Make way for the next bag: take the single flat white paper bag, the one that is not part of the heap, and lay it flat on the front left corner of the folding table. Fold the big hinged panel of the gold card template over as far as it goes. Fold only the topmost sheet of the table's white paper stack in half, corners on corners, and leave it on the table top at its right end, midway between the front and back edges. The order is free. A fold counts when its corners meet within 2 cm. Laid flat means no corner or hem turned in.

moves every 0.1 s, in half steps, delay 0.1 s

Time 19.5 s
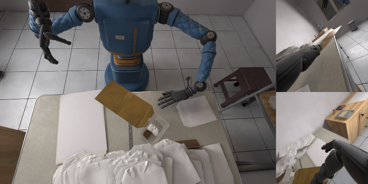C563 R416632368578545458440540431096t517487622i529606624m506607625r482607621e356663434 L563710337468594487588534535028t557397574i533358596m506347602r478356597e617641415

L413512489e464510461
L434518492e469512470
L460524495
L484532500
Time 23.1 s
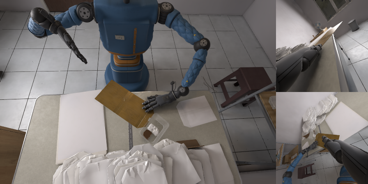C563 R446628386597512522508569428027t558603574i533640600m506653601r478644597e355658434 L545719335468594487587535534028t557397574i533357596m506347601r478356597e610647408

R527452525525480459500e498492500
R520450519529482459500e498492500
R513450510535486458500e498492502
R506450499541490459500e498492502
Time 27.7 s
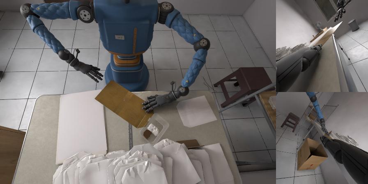C563 R433711384530594484583466455027t558603574i533640601m506653601r478644597e350638447 L545719335468594487587535534029t557397574i533357596m506347601r478356597e610647408

R498504504
R498542502i500503496
R502580500
R515576494498500498500
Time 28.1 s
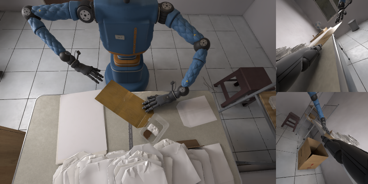C563 R433718384530594484583466455027t558603574i533640600m506653601r478644597e350641447 L545719335468594487587535534029t557397574i533357596m506347601r478356597e610647408

R530552488
R543524479e516554466
R552502474
R543480477
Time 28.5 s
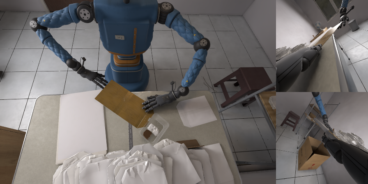C563 R441728380531594484582465456027t558603574i533640600m506653601r478644597e352656442 L545719335468594487587535534029t557397574i533357596m506347601r478356597e610647408

R528464487 Li500499499
R515448494 Li500501500m500504504
R508436497 Li500501500
R511428495
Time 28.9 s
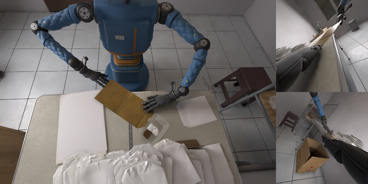C563 R446719377531594484583465455027t558603574i533640600m506653601r478644597e354658438 L545719335468594487587535534028t557397574i533357596m506347601r478356597e610647408

R519424490
R528426485 Lm500504505
R533430480
R537434474 Lm500503504
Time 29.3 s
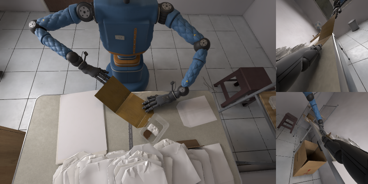C563 R451703374531594484583465455027t558603574i533640600m506653601r478644597e354656436 L545719335468594487587535534028t557397574i533357596m506347601r478356597e610647408

R542438469500500500500
R547446465
R553452464
R557460461e549526427
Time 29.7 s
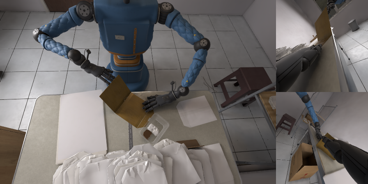C563 R461691366530594484583466455027t558603574i533640600m506653601r478644597e359661426 L545719335468594487587535534028t557397574i533357596m506347601r478356597e610647408

R559470459 Lm500503503
R562482457
R564490457
R562500457
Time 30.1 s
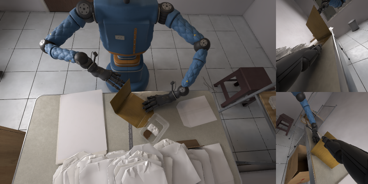C563 R474686356530594484583466455027t558603574i533640600m506653601r478644597e371667410 L545719335468594487587535534028t557397574i533357596m506347601r478356597e610647408

R560510457 Lm500504504
R560520457
R557528459
R553534466
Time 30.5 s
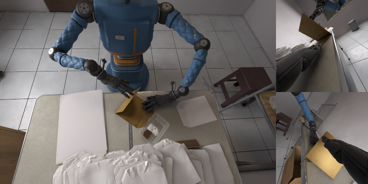C563 R488689346530594484583466455027t558603574i533640600m506653601r478644597e385672399 L545719335468594487587535534028t557397574i533357596m506347601r478356597e610647408

R546538471
R539540479
R530536482 Lm500504505
R517522490
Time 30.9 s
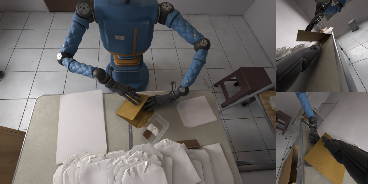C563 R498698340530594484583466455027t558603574i533640600m506653601r478644597e396676395 L545719335468594487587535534028t557397574i533357596m506347601r478356597e610647408

hold
R500498502 Li500500501
hold
R500498502
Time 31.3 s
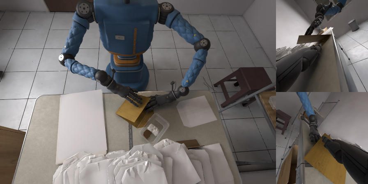C563 R499700339530594484583465455027t558603574i533640600m506653601r478644597e399678394 L545719335468594487587535534028t557397574i533357596m506347602r478356597e610647408

R500506502
R500514502i500500499 Lm500504504
R500510502
R500504502i500500499
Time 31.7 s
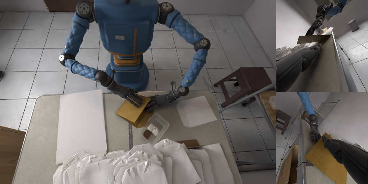C563 R499702339531594483582465456028t558603574i533639601m506655599r478644597e399679395 L545719335468594487587535534028t557397574i533357597m506347602r478356597e610647408

R500502502i501504495m500497503
Ri501505494m500497504
R498498502i501505493m500496504 Lm500503504
R481476506m500496505
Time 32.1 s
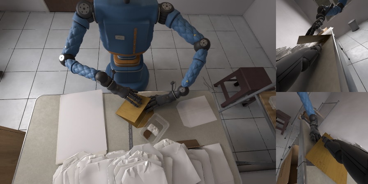C563 R499702339531593483582464456028t558603574i533640600m506655599r478644597e398679395 L545719335468594487587535534028t557397574i533357596m506347602r478356597e610647408

R460448513i500500499m500496505 Li500500499
R435450506m500500501 L500500502i500500499m500504504
R416476494500502500500m500501499 L498502502i500501500
R405496486500504498500i501504495 L488502503500496498500i500500501
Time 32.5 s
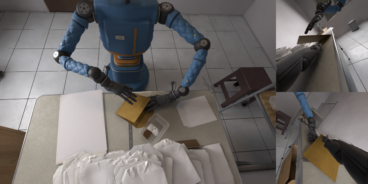C563 R488695339531594483582465455026t558603574i533638602m506652603r478644597e391675397 L545719335467594487587535534028t557397574i533357596m506347601r478356597e610647408

R403502486m500501499e439478537 L477500505500490498500i500501501
R403502484500502500500 L471500507500486498500i500500501
R403500482498504500500 L471500505502486498500
R403502484 L471502505502488498500m500503503
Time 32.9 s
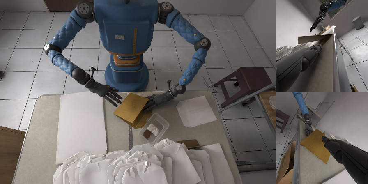C563 R467695336531593482581464454027t558603574i533640601m506653601r478644597e378670405 L541719335468593484584535541028t557397574i533357596m506347601r478356597e611647408

R401502484500502498500 L469500504500488498500i500500499
R403506486500502498500 L469500504500488498500
R405510486500502498500 L469500504502488496500i500501500
R407518485500502500500 L469502506502488496500i500499499m500503504
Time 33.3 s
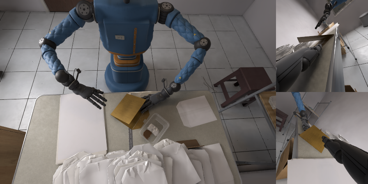C563 R445696332532593481580462453027t558603574i533640600m506653602r478644597e368668414 L534719335470593481580536549028t557397574i533358597m506347601r478356597e610645407

R409524487 L469502506500488498500i500499498
R409530489 L469502506500488498500
R411534489 L469500504500488498500i500499498
R411534487e500504504 L469502504502486498500i500499498m500503503
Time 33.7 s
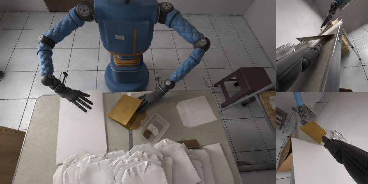C563 R425703329533592480579462452027t558603574i533640600m506653602r478644597e365668420 L528719336472593478575536556028t557397574i533358598m506347602r478356597e608643405

R413532487 L471502507502488496500i500499497
R442520493 L479502505502492496500i500499497
R480508500 Li500499496
Li500498496
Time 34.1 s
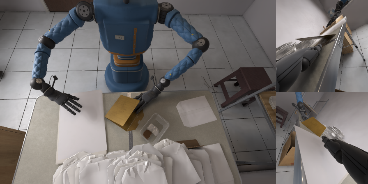C563 R409709327533592480579462452027t558603574i533640600m506653602r478644597e365669421 L523719336474594476570535562028t557397574i533358597m506347602r478356597e605641402

Li500498495
Li500500499
Li500502503
R502496502 Li500501502
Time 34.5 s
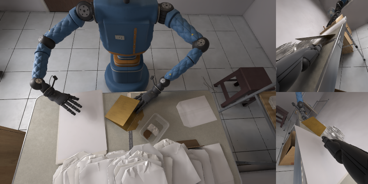C563 R409709327532593480579462452027t558603574i533640600m506653602r478644597e365669421 L523719336474594476570535562029t557397574i534356593m506347601r478356597e604641402

Li500501502
R502496500
Li500500501
hold
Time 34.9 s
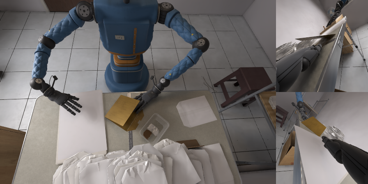C563 R409709327532593480579462452027t558603574i533640600m506653602r478644597e365669421 L523719336474594476570535562028t557397574i533357596m506347601r478356597e604641402

hold
E494499
E474493
Lm500504504 E445486
Li500501501 E421480
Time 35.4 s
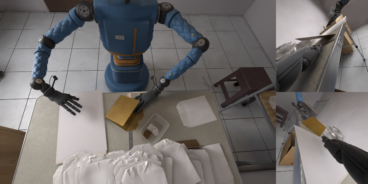C563 R409709327532593480579462452027t558603574i533640600m506653602r478644597e365669420 L523719336474594476570535562029t557397574i533357596m506347601r478356597e604641402

E415478
Lm500504505 E431482
hold
hold
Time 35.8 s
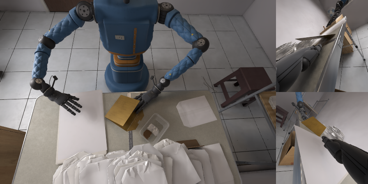C563 R409709327532593480579462452027t558603574i533640600m506653602r478644597e365669420 L523719336474594476570535562028t557397574i533357596m506347601r478356597e604641402

hold
hold
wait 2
Li500501501
R501502504i500499500 L502496506
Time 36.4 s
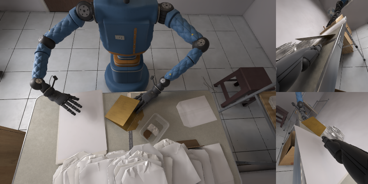C563 R409709327532593481579462452027t558603574i533640600m506653602r478644597e365669420 L523719336474594476570535562028t557397574i533357596m506347601r478356597e604641402

R501516504 L507484510
R501526502i500503496 L519476519
R501528502 L534474529i500499500
R503528503 L545476536m500498497
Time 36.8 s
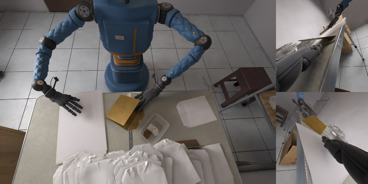C563 R409713327532593481579462452026t558603574i533638602m506653602r478644597e366671420 L526716339474594477570534562026t557397574i533358597m506351606r478356597e606638404

R501528504 L550476539m500497496
R499522504500506500500 L551474540498500501500i500500499m500497496
R494510508500516500500i500503496 L554468544497500503500i500501500m500498498
R488504510501524502500 L557460547497498505500
